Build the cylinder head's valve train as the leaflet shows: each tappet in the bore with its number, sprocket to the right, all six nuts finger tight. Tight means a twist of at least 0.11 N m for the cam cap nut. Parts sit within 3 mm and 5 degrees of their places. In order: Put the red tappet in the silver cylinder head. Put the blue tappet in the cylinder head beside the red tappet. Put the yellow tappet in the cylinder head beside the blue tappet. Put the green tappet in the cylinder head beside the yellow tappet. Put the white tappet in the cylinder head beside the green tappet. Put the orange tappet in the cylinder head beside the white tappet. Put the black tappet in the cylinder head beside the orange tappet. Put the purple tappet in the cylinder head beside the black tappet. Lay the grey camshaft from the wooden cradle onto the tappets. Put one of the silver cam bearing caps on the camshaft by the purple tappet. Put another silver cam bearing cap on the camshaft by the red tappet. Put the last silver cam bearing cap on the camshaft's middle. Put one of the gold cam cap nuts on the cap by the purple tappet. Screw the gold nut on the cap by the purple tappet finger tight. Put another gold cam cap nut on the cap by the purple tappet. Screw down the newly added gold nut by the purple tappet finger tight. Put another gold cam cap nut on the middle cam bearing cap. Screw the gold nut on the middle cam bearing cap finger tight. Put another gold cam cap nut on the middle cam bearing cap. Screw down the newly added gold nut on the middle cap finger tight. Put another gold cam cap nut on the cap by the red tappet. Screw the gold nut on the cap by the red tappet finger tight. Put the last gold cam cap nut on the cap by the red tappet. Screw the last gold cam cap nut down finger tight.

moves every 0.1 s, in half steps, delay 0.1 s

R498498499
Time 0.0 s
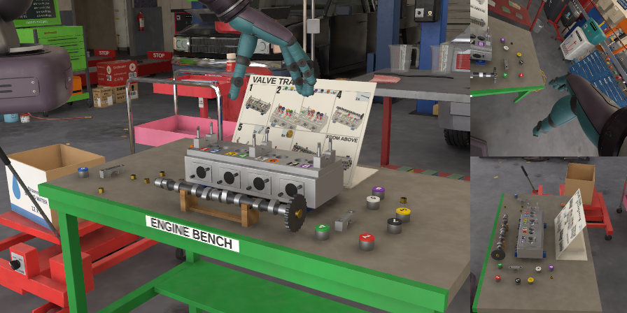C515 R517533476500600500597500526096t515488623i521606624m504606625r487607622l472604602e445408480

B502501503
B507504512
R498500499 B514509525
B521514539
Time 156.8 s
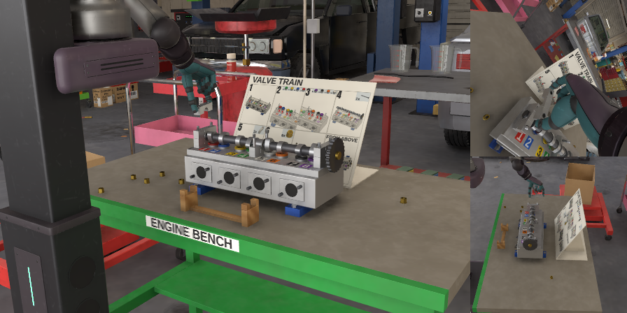C515 R480567633523597490542499591052t515501625i515592626m507545563r490543556l478542551e401450609

R617498381497520501500e597524543
R627502393499518502500e619532548
R627508400500518500500
R618512411500516500500
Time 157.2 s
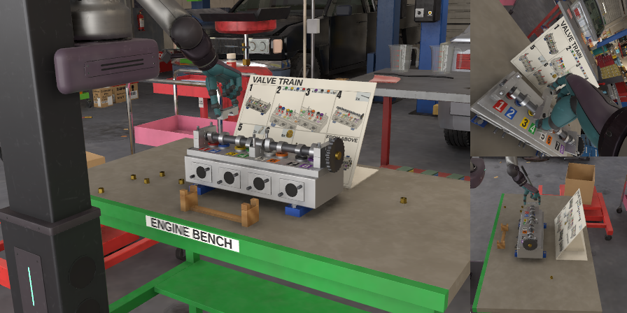C515 R498567614521597487552500585052t515501625i515592626m507545563r490543556l478542551e415454616

R600516424500512500500
R573520442500508500500
R548518461e555536511
R524512478e525526508
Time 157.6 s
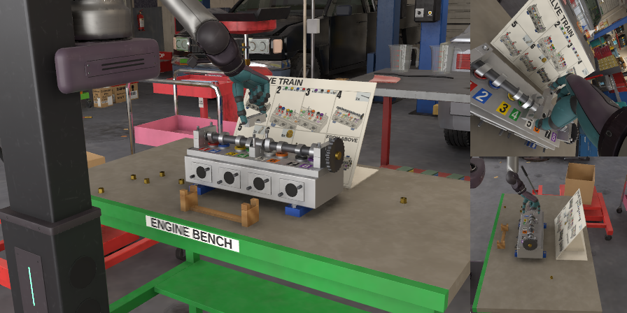C515 R514570602520597486558500582052t515501625i515592626m507545563r490543556l478542551e435460620

Re506514505
hold
Rt499511501i501489501
hold
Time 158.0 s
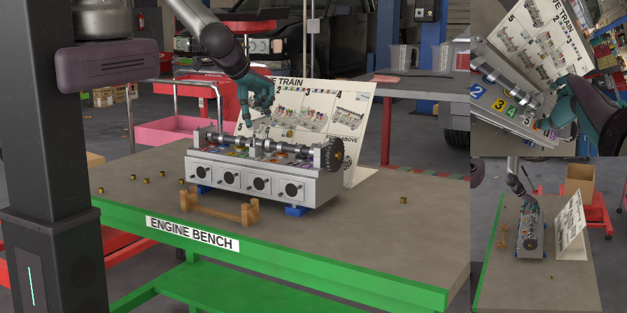C515 R516571601520597486558500581052t515501625i515592626m507545563r490543556l478542551e438463621

hold
hold
R501500498
R503500499
hold
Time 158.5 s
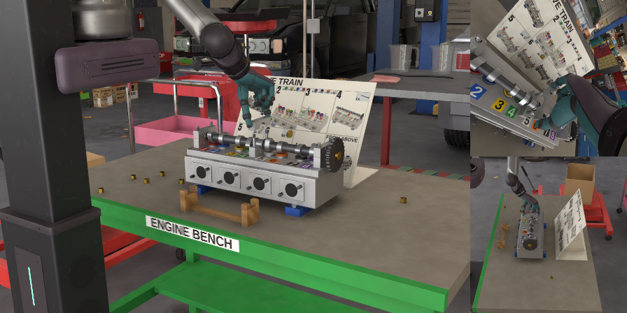C515 R516571601520597486558500581052t514502625i516592626m507545563r490543556l478542551e438463621

hold
hold
R500504500500506500500
R500510504500510500500t501510500
hold
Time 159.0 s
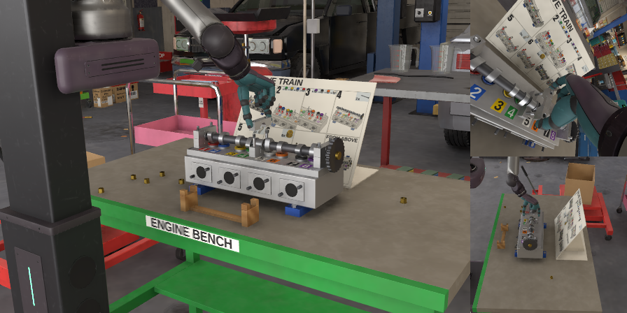C515 R517572601520597485559500581052t514502625i516592626m507545563r490543556l478542551e438463621

hold
hold
hold
R499502497500502500500
R499504497500504500500
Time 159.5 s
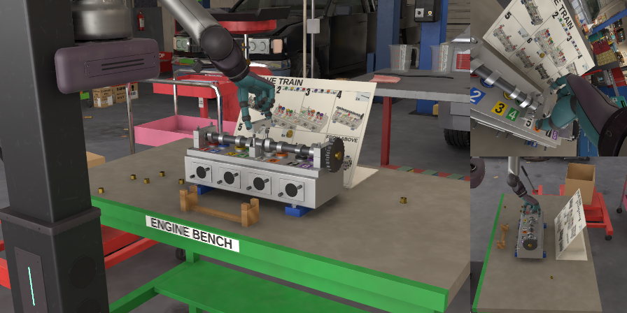C515 R516573602519597485562500579052t515501624i516591626m507545563r490543556l478542551e437464621

R499512497
R501518498
R501526498
R501534498t502511501i500489501
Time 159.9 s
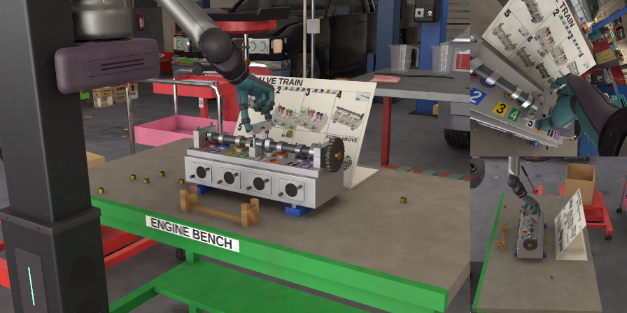C515 R516575602519597484563500578052t515501624i516592626m507545563r490543556l478542551e437465622

R500536496
R500532496
R499524497
R499516497
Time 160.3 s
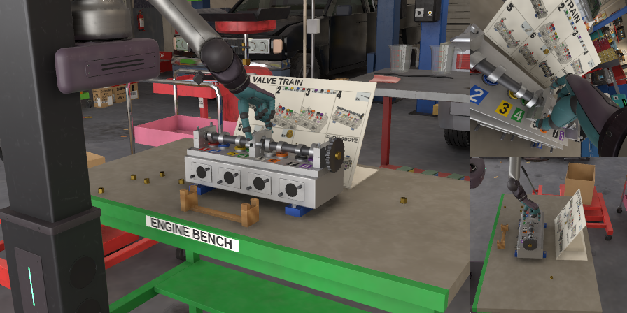C515 R517580602519597484563500578052t514502625i515592626m507545563r490543556l478542551e438471623

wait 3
Rt503507500i500491500
R499498497t501502500i500497500
Rt500499500i500501500
Rt500497500i500503500
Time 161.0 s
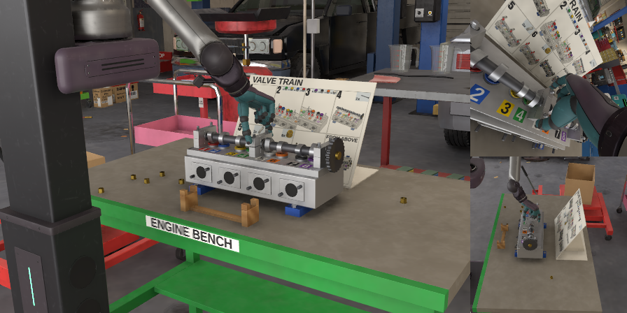C515 R516582602519597484563500578052t514501624i515592626m507545563r490543556l478542551e438473623

Rt500495501i500504501
R501498498t500488498i500511498m500499505r500498504l500500503
Rm500499506r500499504l500499503
Rt501493498m500500506r500498507l501498506
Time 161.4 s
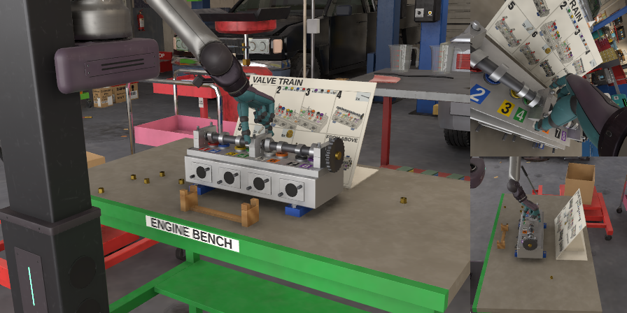C515 R516582602519597484563500578062t514495625i515599626m507545563r490543556l478542551e438473623

Rm500500506r500500504
Rm500500505r500500504l500500503
Rm500499504r500500502l500500502
Rr500500502l500500502
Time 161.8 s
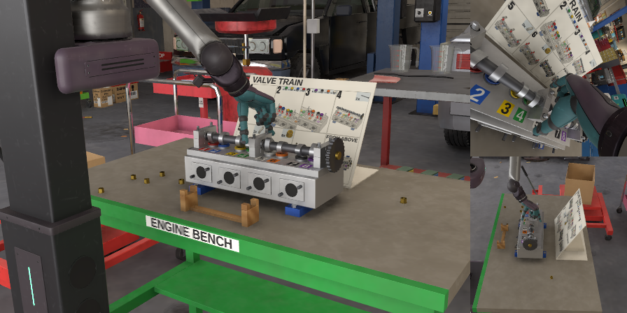C515 R516582602519597484563500578070t515488623i515602625m507544572r490541563l479540557e438473623

Rm500500501l501499502
Rr500499501
Rr500499501
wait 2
R499492497
R499482497
R502468496e491474496
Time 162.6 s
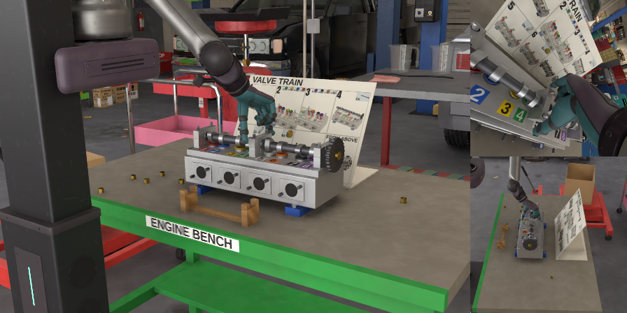C515 R516581602519597484563500578070t515488623i515602625m507544574r490540566l479539560e438472623

R502456496e491460491
R502452496
R499456497
R499470497i500503499
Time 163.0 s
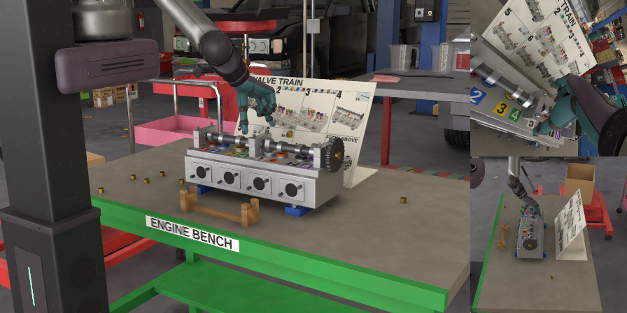C515 R516575602519597484563500578070t515488623i515603625m507544574r490540566l479539560e437467622

hold
R502494496500502500500
hold
hold
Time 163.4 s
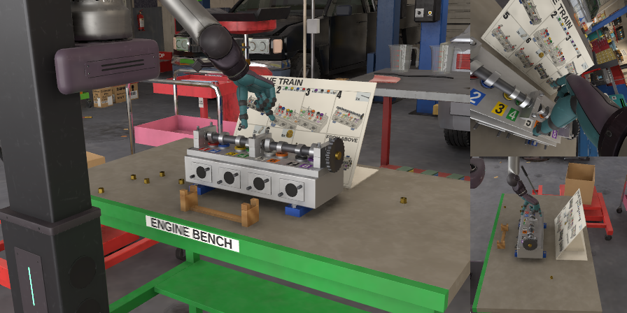C515 R516572602519597484563500577071t515488623i515605624m507544574r490540566l479539560e437463621

hold
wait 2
B501495500
B505482499
B511467499
